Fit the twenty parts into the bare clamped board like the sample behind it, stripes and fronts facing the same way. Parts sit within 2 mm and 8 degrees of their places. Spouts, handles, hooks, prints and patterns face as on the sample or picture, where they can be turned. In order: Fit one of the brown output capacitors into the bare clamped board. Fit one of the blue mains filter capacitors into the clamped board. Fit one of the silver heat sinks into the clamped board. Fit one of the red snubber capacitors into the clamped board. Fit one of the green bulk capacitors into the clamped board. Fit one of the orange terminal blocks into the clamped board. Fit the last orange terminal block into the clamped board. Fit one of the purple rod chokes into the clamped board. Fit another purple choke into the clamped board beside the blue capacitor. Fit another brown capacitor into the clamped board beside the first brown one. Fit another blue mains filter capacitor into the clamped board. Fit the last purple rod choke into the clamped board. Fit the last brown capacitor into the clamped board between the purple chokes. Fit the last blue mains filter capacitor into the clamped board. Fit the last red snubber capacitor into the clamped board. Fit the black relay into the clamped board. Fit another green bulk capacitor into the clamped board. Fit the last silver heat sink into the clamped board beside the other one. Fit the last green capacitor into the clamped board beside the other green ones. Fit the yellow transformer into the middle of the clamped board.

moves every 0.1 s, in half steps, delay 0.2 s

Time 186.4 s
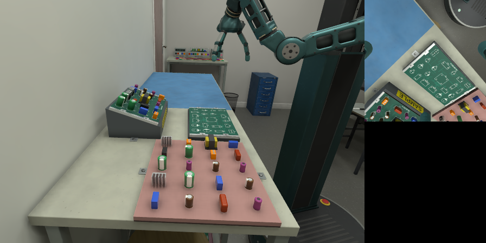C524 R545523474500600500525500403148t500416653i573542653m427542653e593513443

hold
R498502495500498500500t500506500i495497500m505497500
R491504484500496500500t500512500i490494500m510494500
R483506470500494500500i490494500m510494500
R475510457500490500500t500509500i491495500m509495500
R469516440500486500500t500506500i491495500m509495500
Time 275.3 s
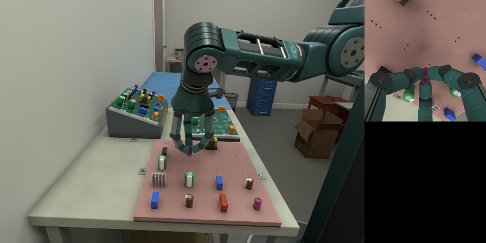C524 R505564364500600500514500401009t500488652i511506652m488507652e572508359

R512496619
R512500619
R512500619
R512500619
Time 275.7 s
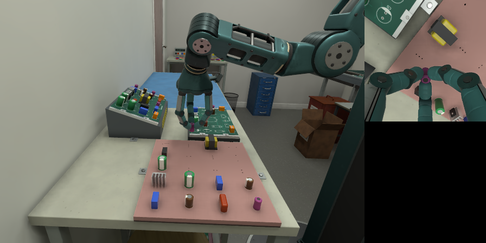C524 R507560391500600499514499401009t500488652i511506652m488507652e575510371

R510500618
R510500618
R512500619
R512500619
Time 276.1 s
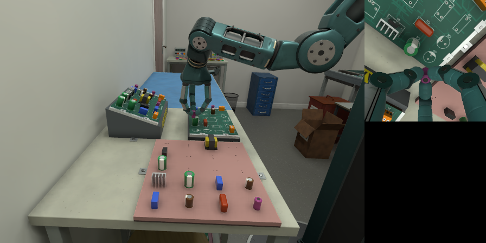C524 R510560414500600499514499401009t500488652i511506652m488507652e575509379

R512500613
R510502606
R509508594
R507516580
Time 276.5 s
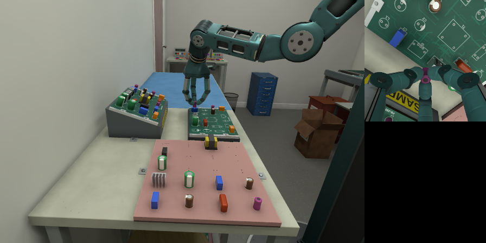C524 R512560441500600499514499401009t500488652i511506652m488507652e572504391

R506524560
R503530540
R501530522
R501524508
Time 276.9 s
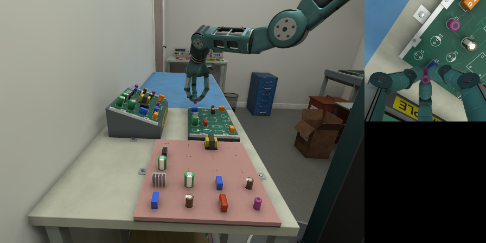C524 R514564459500600499514499401009t500488652i511506652m488507652e568497402

R500516502
hold
R500502498
hold
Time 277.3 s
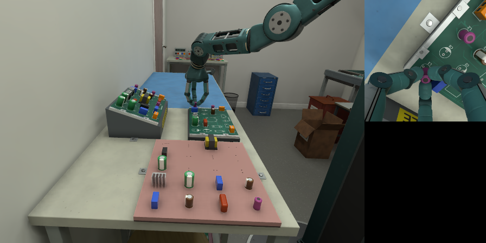C524 R514570462500600500514500401009t500488652i511506652m488507652e566494405

hold
hold
R500500500498500502500
R500504500497500505500i489495494m511494494
R502508500i489495494
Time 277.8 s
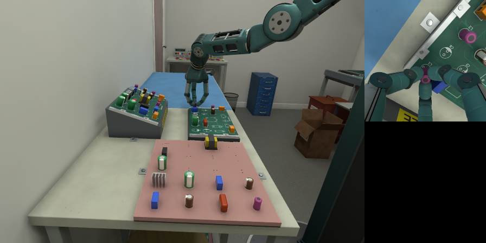C524 R514570461500600500514500401009t500488652i511506652m488507652e567494405

R502510500i489495494
R500510500i489495494
R500508500t500508496i489495494
Ri489495494
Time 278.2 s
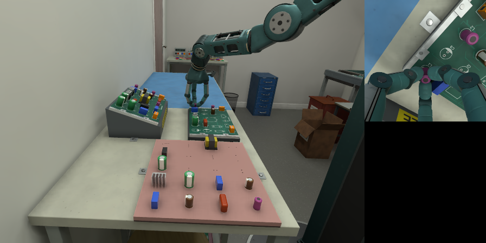C524 R514571461498600498514498401009t500488652i511506652m488507652e567494406

Ri489495494
Ri489495494
Ri489496494
Rt500504498i494498497m506497497
R500502500t500499500i499500500m501500500
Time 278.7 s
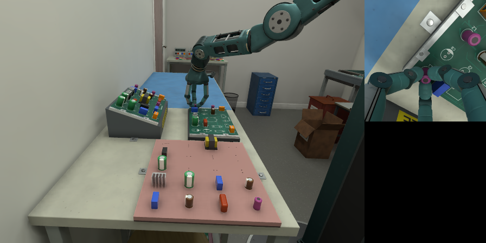C524 R514572462498600498514499401011t500487653i512507653m487507652e567493406

Ri501500500m499500500
R500500500t500498500i501501500m499501500
Rt500498500i502501500m498501500
Rt500497500i502501500m498501500
R500492500t500495500i504502500m496503500
R500478498m497502500
R500466488m498501500
R498458472500498500500
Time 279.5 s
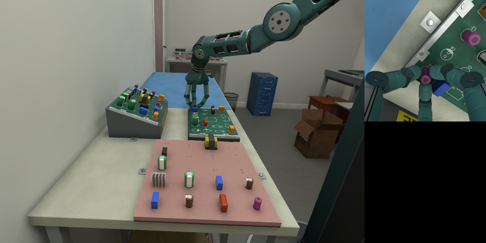C524 R514571462498600498514499401017t500484653i514508652m485509652e567494405

R497458452
R494466426500498498500
R491478404500496498500
R490490386500494500500
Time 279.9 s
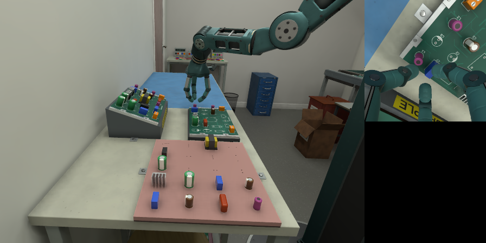C524 R514563456498600499515499401022t500481653i517510652m483510652e571500400

R491498376
R489500374500496498500
R489500374500494498500
R489500376
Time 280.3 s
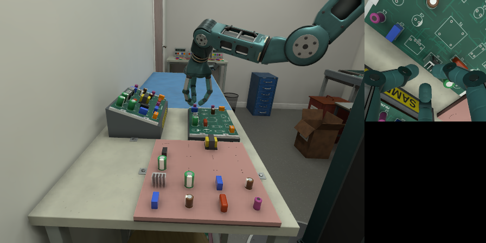C524 R512560428498600499519500402022t500481653i517510652m483510652e576509383

R489500376498496500500
R489500376498494498500
R489500376
R489500376500496500500
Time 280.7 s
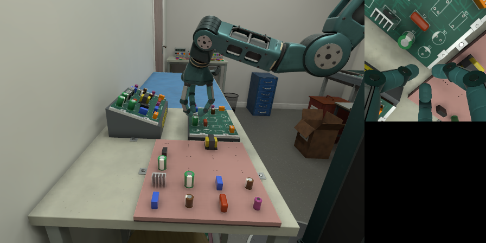C524 R509559404499600500522500402022t500481653i517510652m483510652e578511374

R489502374500494500500
R489502376
R489500376498496498500
R489498376498494498500
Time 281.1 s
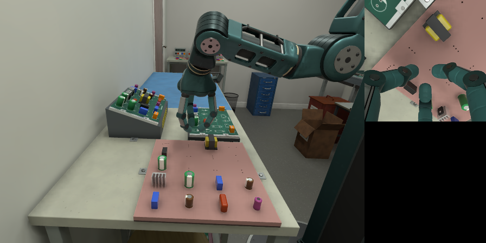C524 R507560376499600500526500403022t500481653i517510652m483510652e577511364

R489502378500494500500
R490510386500496500500
R492520400498496498500
R493532420
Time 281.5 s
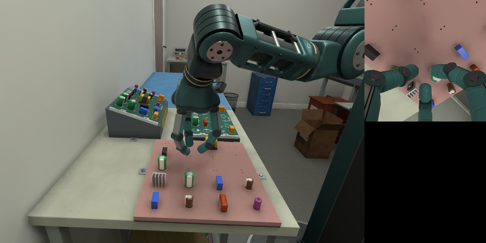C524 R505560346499600501529501404022t500481653i517510652m483510652e571506350

R494542444498498500500
R497546466
R498540482
R499532494
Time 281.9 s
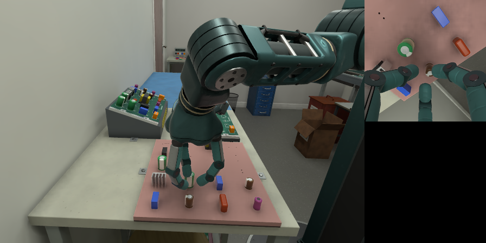C524 R503567331500600500531500405022t500481653i517510652m483510652e567502343

R500518500
R502508502
hold
R500500500
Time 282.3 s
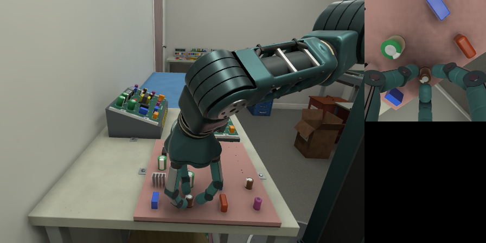C524 R503574329500600500531499405022t500481653i517510652m483510652e565499342

hold
Rt500505500i496497500m504498500
hold
Rt500505500m504498500
Rt500505500i495497500m505497500
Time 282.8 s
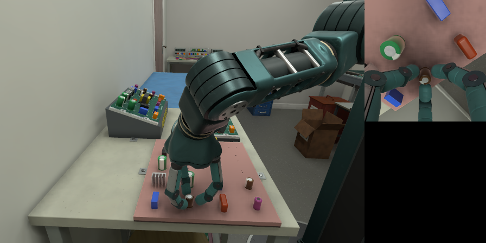C524 R503574329500600499531499405016t500484653i514508653m485509653e566499342

Rt500501500i495497500m501500500
Rt500503498i496498497m504498497
Rt500506496i492495495m508495495
Rt500508496i491495494m511494494
